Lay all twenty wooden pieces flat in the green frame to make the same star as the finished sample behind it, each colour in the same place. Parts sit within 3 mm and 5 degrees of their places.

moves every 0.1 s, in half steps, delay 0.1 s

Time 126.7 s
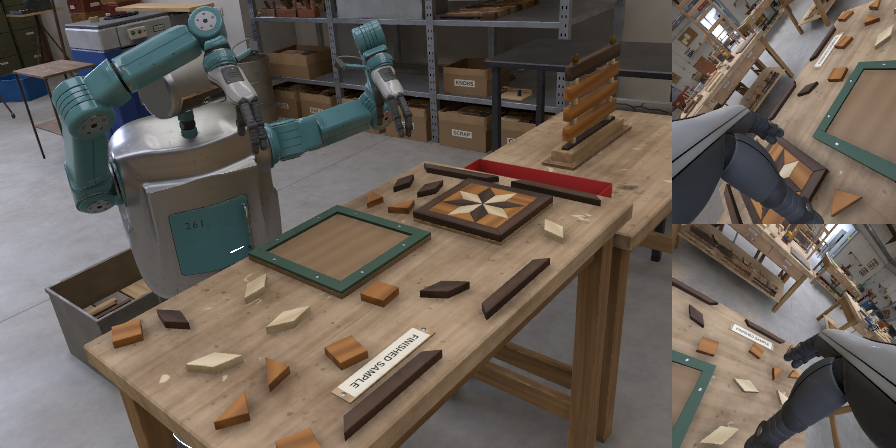C527 R449594535500600500543500410096t515488623i521606624m504606625e372572539 L521620610500600500457500590096t515512623i521394624m504394625e515627677

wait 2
R500502500 L500502500
Re498494499 Le494494510
Re496490499 Le490488515
R500500500e495486496 L500500500e488484519
Re495486496 Le487484521
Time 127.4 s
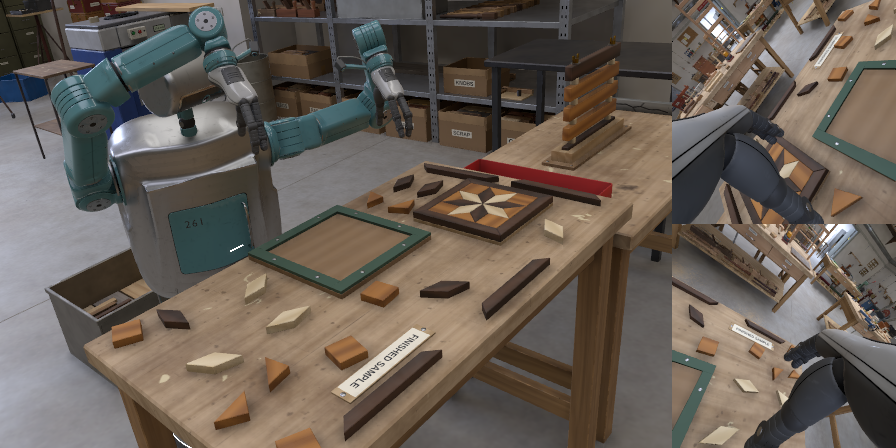C527 R449594535500600500543500410096t515488623i521606624m504606625e372571539 L521620610500600500457500590096t515512623i521394624m504394625e514626679

Re494482498 Le484480524
Re494482498 Le483478526
Re493478497 L500502500e483474526
Re493476497 Le483472527
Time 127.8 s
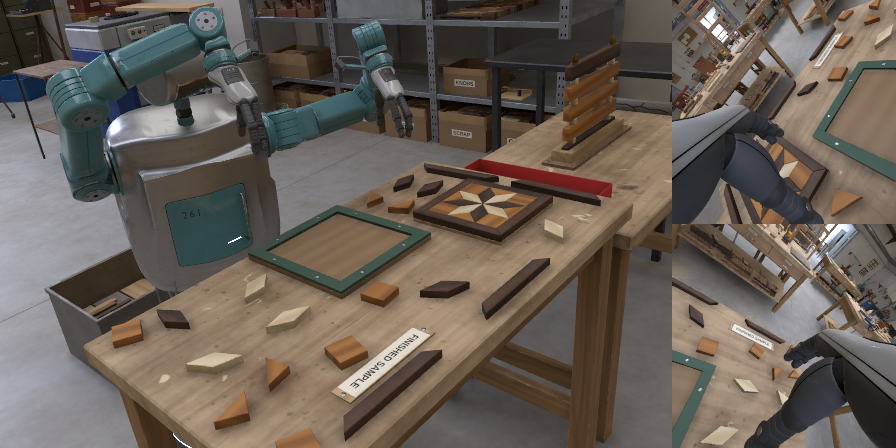C527 R449595535500600500543500410096t515488623i521606624m504606625e371567538 L521620610500600500457500590096t515512623i521394624m504394625e511622683

R501502498e493474497 Le482470529
Re493474497 Le481466527
Re492472499 Le481464527
Re494472500 Le483464526
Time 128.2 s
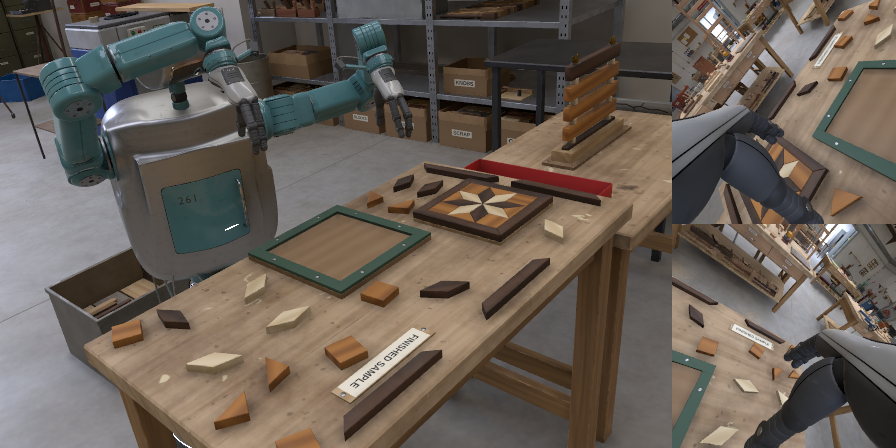C527 R449595535500600500543500410096t515488623i521606624m504606625e369560538 L521620610500600500457500590096t515512623i521394624m504394625e506614690

Re494472500 Le484464524
Re496474500 Le485464522
Re496476499 Le486466520
R500500500e496474499 Le488464519
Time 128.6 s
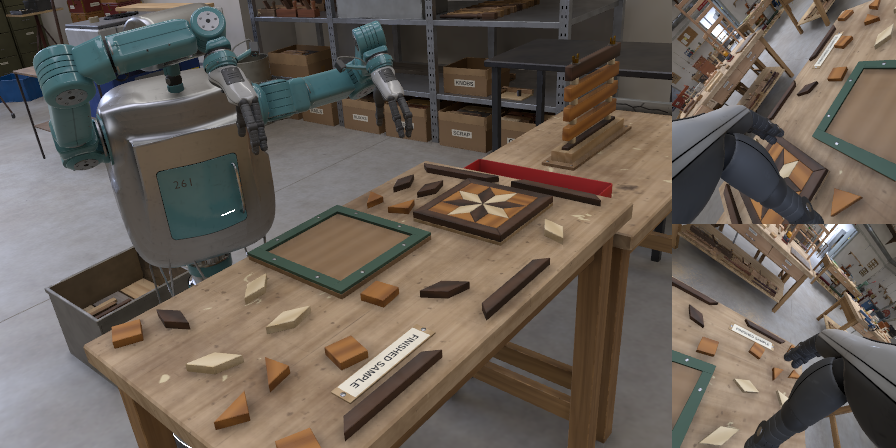C527 R449595535500600500543500410096t515488623i521606624m504606625e368556538 L521620610500600500457500590096t515512623i521394624m504394625e504608694

Re496472500 Le488460519
Re497472501 L499500502e489462517
R500500500e497472501 Le490464515
Re497472501 Le492464514
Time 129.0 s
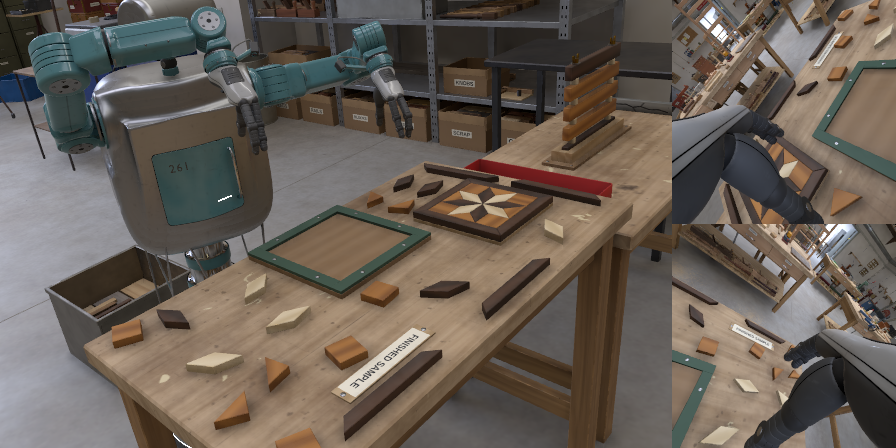C527 R449595535500600500543500410096t515488623i521606624m504606625e367550538 L521620610500600500457500590096t515512623i521394624m504394625e501600698

Re499474502 Le493464512
Re500476500 Le494468510
R500500500e500478500 L500498500e494472509
R500498500e499482502 Le497476507
